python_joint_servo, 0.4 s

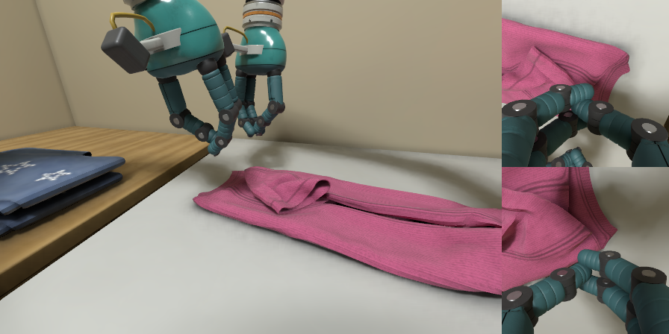R joints 107 33 -66 72 90 -95 16, 557 -10 92, -6 5 -100, 70 72 -1, 0, tips 0 -3 142, 12 2 145, -12 -1 144. L joints 109 60 -77 121 -96 69 160, 453 44 98, 19 -25 -95, 33 93 -18, 0, tips 0 -3 140, 12 -1 143, -12 5 142. Torso joints 407. Base. Head 0 23. Camera 192 0 172, 92 0 -39, 0 -100 0
right.servo_j([1.864, 0.583, -1.149, 1.256, 1.562, -1.657, 0.272])
right.gripper.move(0.000)
right.move_thumb(0.000, -0.003, 0.142)
right.move_index(0.012, 0.002, 0.145)
right.move_middle(-0.012, -0.001, 0.144)
left.servo_j([1.898, 1.041, -1.345, 2.119, -1.680, 1.210, 2.787])
left.gripper.move(0.000)
left.move_thumb(0.000, -0.003, 0.140)
left.move_index(0.012, -0.001, 0.143)
left.move_middle(-0.012, 0.005, 0.142)
torso.move(0.407)
base.move(0.000, 0.000, 0.000)
head.move(-0.001, 0.398)

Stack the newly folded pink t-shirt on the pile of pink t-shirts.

right.servo_j([1.861, 0.571, -1.153, 1.246, 1.557, -1.651, 0.255])
right.gripper.move(0.052)
right.move_thumb(0.000, -0.041, 0.144)
right.move_index(0.012, 0.034, 0.148)
right.move_middle(-0.012, 0.039, 0.148)
left.servo_j([1.897, 1.042, -1.345, 2.105, -1.662, 1.214, 2.749])
left.gripper.move(0.046)
left.move_thumb(0.000, 0.034, 0.144)
left.move_index(0.012, -0.036, 0.148)
left.move_middle(-0.012, -0.035, 0.149)
